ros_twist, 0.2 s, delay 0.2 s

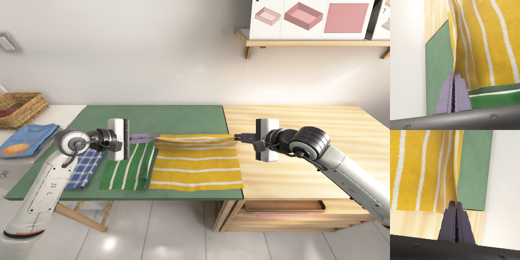R 535 -173 913, 67 34 -66, 71 0 71, 2. L 535 164 911, 58 -57 -58, -71 0 -71, 2. Base. Head 0 45. Camera 151 0 1339, 71 0 -71, 0 -100 0

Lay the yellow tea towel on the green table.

right_twist: {linear: {x: -0.100, y: -0.004, z: -0.105}, angular: {x: 0.00, y: 0.18, z: -0.02}}
right_gripper: {position: 0.004}
left_twist: {linear: {x: -0.102, y: 0.001, z: -0.108}, angular: {x: 0.00, y: 0.15, z: 0.00}}
left_gripper: {position: 0.004}
cmd_vel: {linear: {x: 0.000, y: 0.000}, angular: {z: 0.00}}
head: {pan: 0.00, tilt: 0.00}
